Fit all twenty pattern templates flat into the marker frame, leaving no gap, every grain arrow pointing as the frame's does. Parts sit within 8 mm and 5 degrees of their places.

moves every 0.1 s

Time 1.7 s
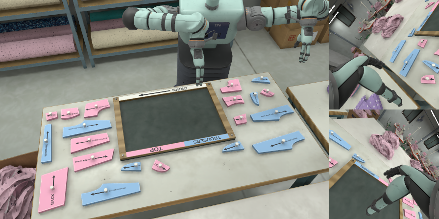C549 R529689461500600500499500400080t513490603i520589604m505590605e460654513 L641685490500600500501500600080t513510603i520411604m505410605e686675562

R499499501 L499498502
hold
Li501500500
Lm501500500
Li502500500m502500500
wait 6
Ri501500500
Rm501500500
Ri502500500m502500500
hold
hold
hold
hold
hold
L500498500
L501498497498500500500
L503497492496501500500
L507496486494502501500
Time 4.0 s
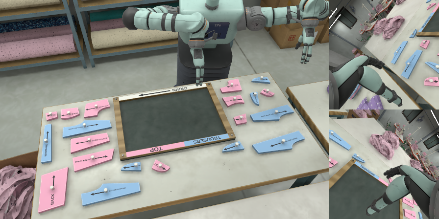C549 R529689461500600500499500400080t513490603i520589604m505590605e460654513 L642685488500600497502503600080t513510603i520411604m505410605e686676562

L510496479491503501500
L513495473488503500500e501512493
L516495467485504498500e501515491
L519495461483504495500e501518489
L522495455480505492500
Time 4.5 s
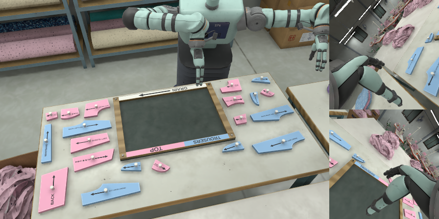C549 R529689461500600500499500400080t513490603i520589604m505590605e460654513 L651683470501597475509525596080t513510603i520411604m505410605e687683558

L523495450478506488500
L523495447476507483500
L520496445475507477500e493523474
L514496443474507470500e490519471
L506493444474507462500e487517467
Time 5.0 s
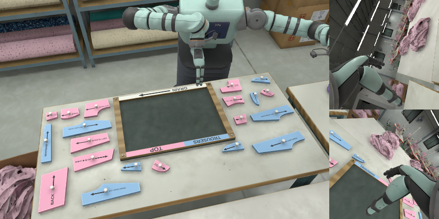C549 R529689461500600500499500400080t513490603i520589604m505590605e460653513 L664680436531567433542554573080t513510603i520411604m505410605e684693546

L495491447474508455500e484516465
L484489451474508449500e482513465
L472486457474508444500e480509465
R499498502 L459486464475509439500e478506466
L447489472475509435500e477502468
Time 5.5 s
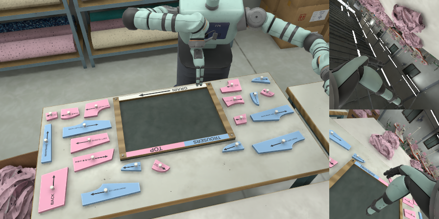C549 R529689460500600500499500400080t513490603i520589604m505590605e460654513 L654673412548493413587516547080t513510603i520411604m505410605e675698528

L436495479475511433500
L427504485475513430500
L422515491475515429500
L421528496476518429500
L426539501477520429500e473490475
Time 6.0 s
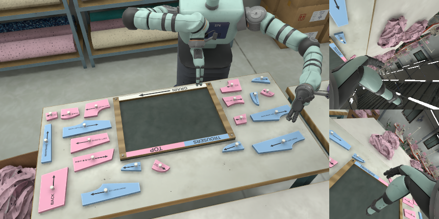C549 R529689461500600500499500400080t513490603i520589604m505590605e460653513 L609680404457438435548423542080t513510603i520411604m505410605e663694514

L437549506479522430500e472489477
L453556508481523431500e472485479
L471556508484524433500e472483481
L489554507488523436500e473484484
L506547505490521439500e474484486
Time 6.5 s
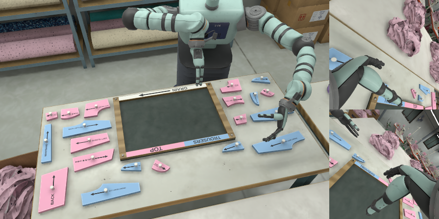C549 R529689461500600500499500400080t513490603i520589604m505590605e460654513 L590713408406525479467431565080t513510603i520411604m505410605e650687504

L519536503493519443500e475483488
L529525501496516448500e475484489
L535514500498514452500e477486491
L536503499499511457500e478487493
L535496499500508462500e480490494
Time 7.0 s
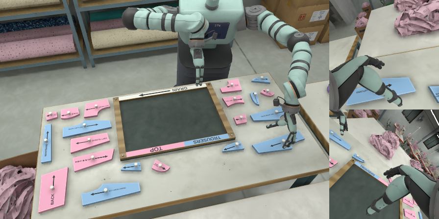C549 R529689461500600500499500400080t513490603i520589604m505590605e460653513 L609725408459591497444478580080t513510603i520411604m505410605e640677500

L532490500501506468500e482491495
L527488500501504474500e485494496
L521487500501502480500e486496496
L515490501501501485500e489498498
L508493502500500491500e492500498
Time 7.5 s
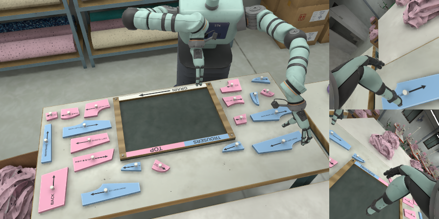C549 R529689461500600500499500400080t513490603i520589604m505590605e460653513 L623721408498600500444499583080t513510603i520411604m505410605e635672499

L503496502
hold
hold
hold
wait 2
L499497503
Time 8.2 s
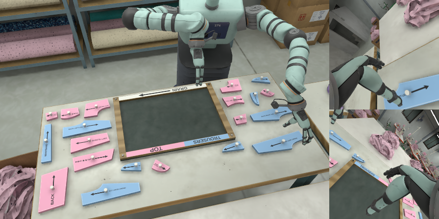C549 R529689461500600500499500400080t513490603i520589604m505590605e460653513 L623720408500600500444500583080t513510603i520411604m505410605e635672499

L499496504
hold
hold
hold
R490502501500502500500t500505501i500492501m500494500 L500500502t500495501i500508501m500506500
R477505502500505500500t500511501i500486501m500489500 L500502502t500489501i500514501m500511500
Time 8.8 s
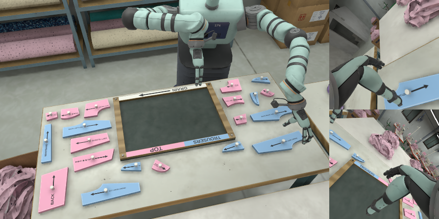C549 R528689461500600500499500400080t513490603i520588604m505589605e459654514 L623720408500600500444500583080t513510603i520411604m505411605e635672499

R458510504500509500500t500512501i500487500m500488500 L499505502t500488501i500513500m500512500
R442514504500513500500t500512500i500489500m500488500 L499507502t500488500i500511500m500512500
R435517504500515500500t500511500i500489500m500488500 L499507502t500489500i500511500m500512500
R435517505500515500500t500512500i500495500m500488500 L500508502t500488500i500505500m500512500
R435517505500515500500t500505500i500495500m500495500 L501509502t500495500i500505500m500505500
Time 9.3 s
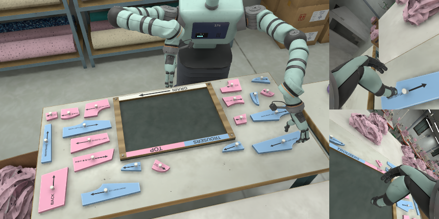C549 R501697462501600500477500403049t513507605i520568605m505571605e441659528 L623724408500600500444500583049t513493605i520432605m505430605e636674499

R435517504500515501500t500504500m500496500 L501509502t500496500i500503500m500504500
R435517504500515501500t500501500i500499500m500499500 L500508502t500499500i500501500m500501500
R436517504500515501500t500502500i500499500m500498500 L500508502t500498500i500501500m500502500
R436517504500515501500t500500499m500499500 L501509502500501499500t500500499m500501500
R435517504500515500500t500502500i500498500m500498500 L501509501t500498500i500502500m500502500
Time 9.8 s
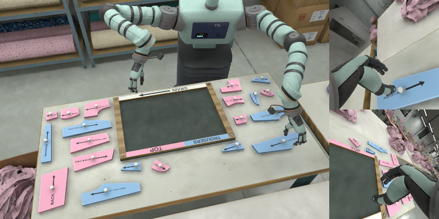C549 R461708463501600500448500414039t513513604i520565605m505565605e428665545 L623730408500600500445500583039t513487604i520435605m505435605e636677499

R435516504500515500500t500501500i500499500m500499500 L501506501t500499500i500501500m500501500
R436516504500515501500 L501503502m500499500
R437516504500515501500m500501500 Lm500499500
R437516504500515501500
R436517504500515501500
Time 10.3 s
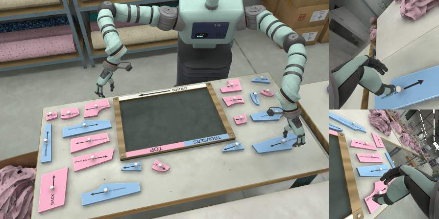C549 R425718465501600500426501432038t513514604i520564605m505565605e425668554 L623733408501600500445500583038t513486604i520436605m505435605e636678499

R436517504499515501500
R437517503499515501500
R437517503500515501500
R437516503500515501500e504510477
R440515503499514501500e506511473
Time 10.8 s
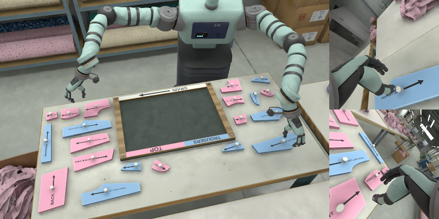C549 R392728466501600501411501454038t513514604i520564605m505565605e425672550 L623733408501600500445500583038t513486604i520436605m505435605e636678499

R455510502499510501500e506512475
R473506501499506501500e504512480
R489501500499503501500
R499499500500501501500
hold
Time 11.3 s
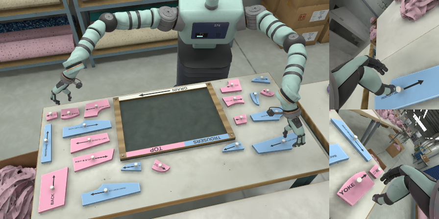C549 R374733467501600500406501467038t513514604i520564605m505565605e426676543 L623733408501600500445500583038t513486604i520436605m505435605e636678499

hold
hold
R501498501
hold
L502498501
hold
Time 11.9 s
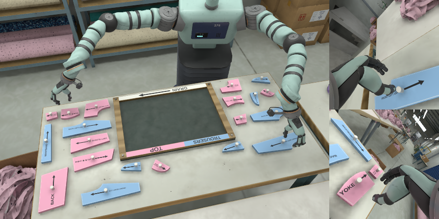C549 R374733466500600500406500467038t513514604i520564605m505565605e426676543 L624733408501600500445500583038t513486604i520436605m505435605e636678499

L501499502
hold
hold
B501497502
B503487509
B507473519
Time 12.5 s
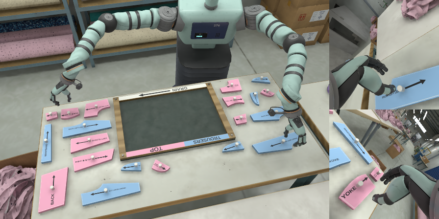C549 R374732464500600500406500466038t513514604i520564605m505565605e425676541 L624733409500600500444500583038t513486604i520436605m505435605e635678499

B511460528
B513450534
B514445538
B515445538
B515448536
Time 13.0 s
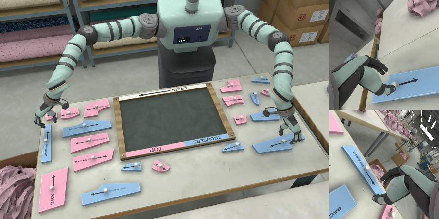C549 R365734434501600500411501454038t513514604i520564605m505565605e407676517 L620733411501600500434500575038t513486604i520436605m505435605e621678502

B512456531
B509466524
B505479515
hold
hold
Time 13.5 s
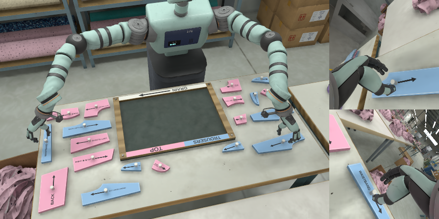C549 R363734415501600500415501447038t513514604i520564605m505565605e398675502 L619733412501600500428500569038t513486604i520436605m505435605e613678504

hold
hold
hold
hold
hold
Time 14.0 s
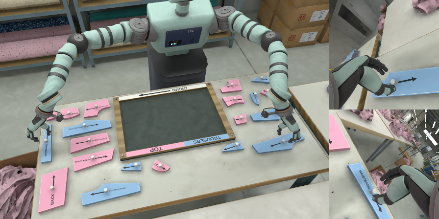C549 R363734416500600500415500447038t513514604i520564605m505565605e398676502 L619733413501600500428500570038t513486604i520436605m505435605e612678504

hold
hold
hold
R501510501t500504500i500496500m500496500
R501521502t500505500i500495500m500495500
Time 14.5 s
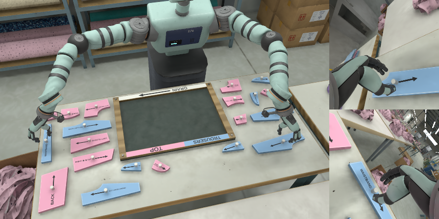C549 R364737416500600500415500447034t513516605i520562605m505563605e398676501 L620733413501600500428500569038t513486604i520436605m505435605e612678504

R501519502t500505500i500495500m500495500
R501511502t500504500i500495500m500495500
R501504502t500504500i500495500m500495500
Rt500504500i500495500m500495500
Rt500504500i500494500m500495500
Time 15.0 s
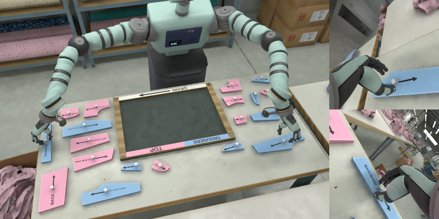C549 R364742416500600500415500447020t513522605i520555606m505555605e398679501 L620733413501600500428500569038t513486604i520436605m505435605e613678504

Rt500505500i500494500m500495500
Ri500494500m500495500
Rt500505500i500494500m500495500
Rt499505500i500494500m500495500
Rt499505500i500494500m500494500
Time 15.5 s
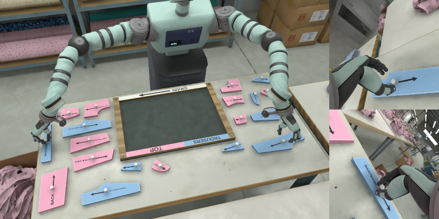C549 R364742416500600500415500447007t513528605i520547606m505548606e399679501 L620733413501600500428500569038t513486604i520436605m505435605e613678504

Rt500500499i500499500m500494500
Rt501503499i499496499m500499499
Rt501506498i499496498
R501497501t501506499m500500499
R501492501i500499499
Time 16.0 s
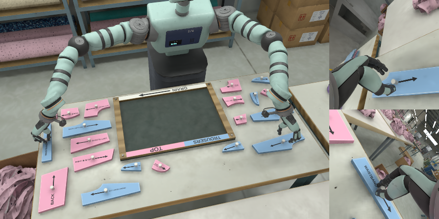C549 R364741416500600500415500447005t512527605i520542605m505546605e399679501 L620733413501600500428500569038t513486604i520436605m505435605e613678504

R501486502i500501500
R501478502
R501472502
R502480501
R501492501
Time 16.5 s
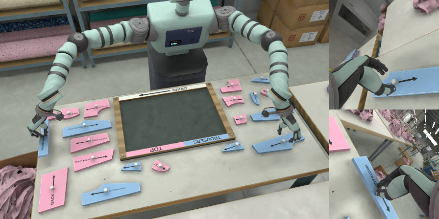C549 R364732416500600500415500447005t512527605i520542605m505547606e398675502 L620733413501600500428500569038t513486604i520436605m505435605e613678504

R501497501
hold
R503497502
R511492502502497501500
R522488502504494502500
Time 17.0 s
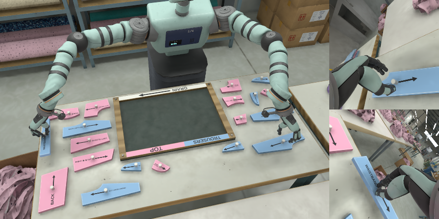C549 R367731416499600502417501444005t512527605i520542605m505547606e398675503 L620733413501600500428500569038t513486604i520436605m505435605e613678504

R542491502504490503500
R559496503504486503500m500497499
R565498504503483501500
R567498504501483500500
R567498504500483500500
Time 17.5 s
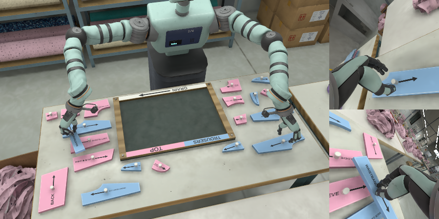C549 R395729418494600506433500426005t513527605i520542605m505546606e397671506 L620733413501600500428500569038t513486604i520436605m505435605e613678504

R566498504501483499500
R566499504501483499500
R567499504500483499500e511497485
R567499504500483499500
R567498504500483499500
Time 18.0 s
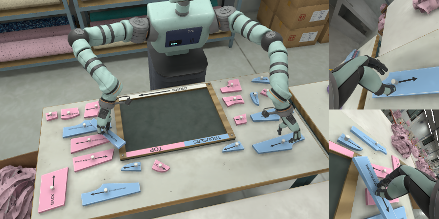C549 R431730420493600504460500408005t513527605i520542605m505546606e401670501 L620733413501600500428500569038t513486604i520436605m505435605e612678504

R567498504501483499500
R566498505501483500500
R566499505500483500500
R566498504500483499500
R565498504500483499500
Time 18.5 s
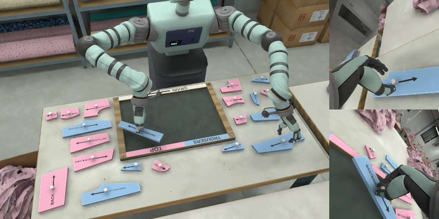C549 R471730422492600502495501400005t513527605i520542605m505546606e413671488 L620733413501600500428500569038t513486604i520436605m505435605e613678504

R565499504500483499500
R565498504500483499500
R565498504500483499500
R565498504500483500500
R565499504500484500500t500506499m500498499
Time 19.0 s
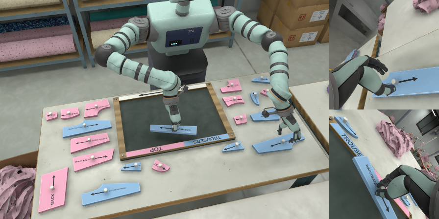C549 R504730424491600500524502403005t513527605i520542605m505546606e433672475 L620733413501600500428500569038t513486604i520436605m505435605e613678504

R564498504499484499500
R562498504499483499500
R552500503500486499500
R538502502500490499500
R522509501499494499500
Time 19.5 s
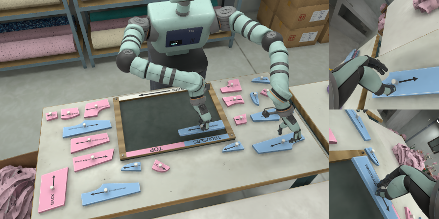C549 R535731426492600498550502413004t512527605i520542605m505547606e455675470 L620733413500600500428500569038t513486604i520436605m505435605e613678504

R509516501499497499500
R502511501
R500503501
hold
hold
hold
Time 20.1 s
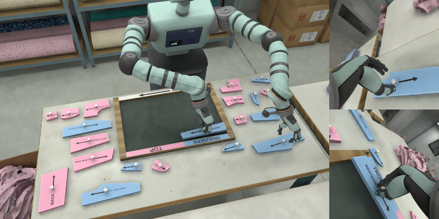C549 R537736426492600497551501414004t512527605i520542605m505547606e457679469 L620733413500600500428500569038t513486604i520436605m505435605e613678504

hold
R498497501
hold
R498497502
hold
hold
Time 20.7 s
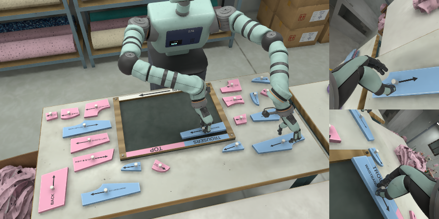C549 R537735426493600497551501414004t512527605i520542605m505547606e457678469 L620733413500600500428500569038t513486604i520436605m505435605e613678504

R500499499500501501500
R500500498
R500500499500501501500
R499501501
R499502501
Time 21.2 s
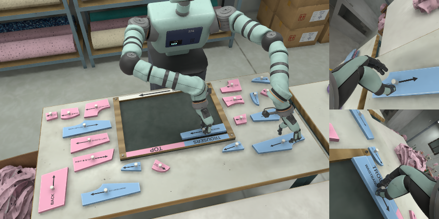C549 R537736425491600497550502413004t512527605i520542605m505547606e458678469 L620733413500600500428500569038t513486604i520436605m505435605e613678504

R500504501
R502504499
R504504497
R504503498
R502502499
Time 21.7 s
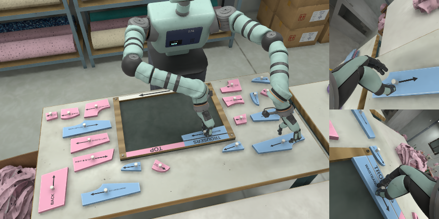C549 R538739424491600497550502413004t512527605i520542605m505547606e460680469 L620733413500600500428500569038t513486604i520436605m505435605e613678504

R501500500
R500499501
hold
hold
hold
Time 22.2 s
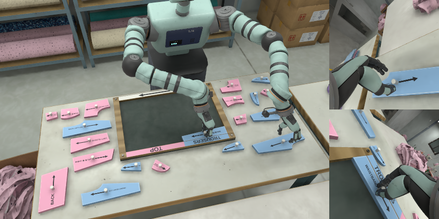C549 R539740424491600497550502413004t512527605i519542605m505547606e461681469 L620733413500600500428500569038t513486604i520436605m505435605e613678504

Rt501504499i501503501m500498499 L500510503t500497500i500503500m500503500
Rt500501500i500501501m500499500 L500521503t500495500i500505500m500505500
Rt500499500m500501500 L500519503i500505500m500505500
Rt500499500 L500511502t500496500i500505500m500505500
Rt500498500i500502501m500502500 L500505502t500496500i500505500m500505500
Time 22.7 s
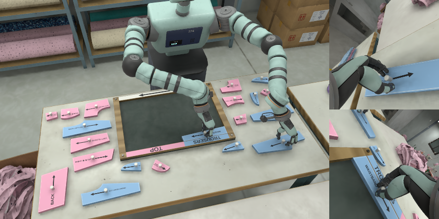C549 R539740423491600497550502413008t512525605i519543606m506548606e461681469 L620741413500600500428500569027t513481605i520442605m505441605e613682504

R499496501500500499500t500498500m500503500 Lt500496500i500505500m500505500
R498487501502500495500t500495499i499507500m500506499 Lt500496500i500505500m500505500
R498479500503500491500t501492499i499510499m500510499 Lt500496500i500505500m500505500
R498484500t501491499i500517499m500511500 Lt499496500i500505500m500505500
R498494501501500498500t501495499m500508500 Lt499496500i500506500m500505500
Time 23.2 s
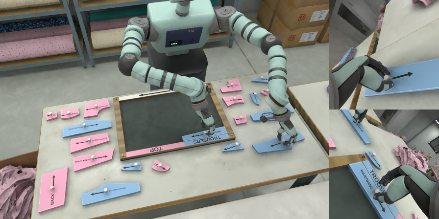C549 R538734423499600500550500413029t512517605i519557605m506559605e457680469 L620741413500600500428500569013t513475605i520450606m505449605e613682504

Rt500499500i501508500 Lt500495500i500506500m500505500
Rt500501500 Lt500495500i500506500m500505500
R500498501 Lt500495500i500506500m500506500
Lt500499499i500502499m500504499
Lt501494498i499503498m500502498
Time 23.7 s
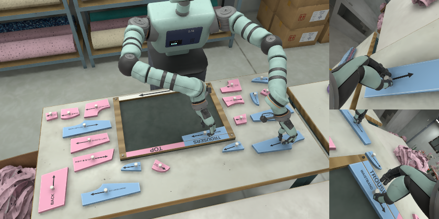C549 R539734423500600501550501413032t513517604i520561605m506562605e457680469 L621741413500600500428500569006t512473605i521455606m505455606e613682504

L499497502
L499493502i499502499
L499487502t501495499
L499477502
L499472502
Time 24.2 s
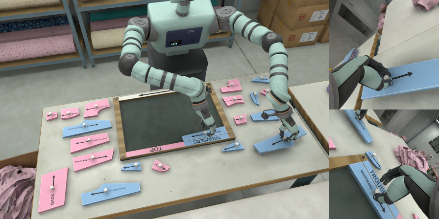C549 R539734423500600501550501413032t513517604i520561605m506562605e457680469 L621735413500600500428500569005t513472605i520454606m505454605e613679504

L499480502
L499492502
hold
hold
hold
hold
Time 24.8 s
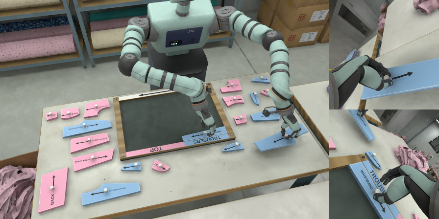C549 R539734423500600501550501413032t513517604i520561605m506562605e457680469 L620732413500600500428500569005t513472605i520454606m505454605e613677504

L498497502
hold
hold
hold
R491496498500503500500 L491492508499500503500
R479495492500507500500 L480487516498501504500
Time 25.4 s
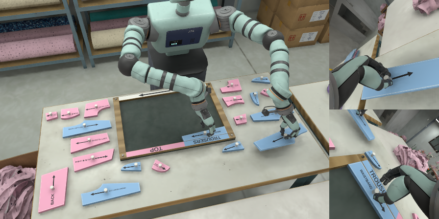C549 R537734423500600501548501412032t513517604i520561605m506562605e456679469 L619731414499600500428499570005t513472605i520454606m505454605e614676505

R462495483499512500500 L465489527498502504500
R446497476499517500500 L451495536498502504500
R439499473500520500500 L445497541499503503500
R439499472500520500500 L444497541500503502500
R441499472500520500500 L444498541501503501500t499495499m500501500
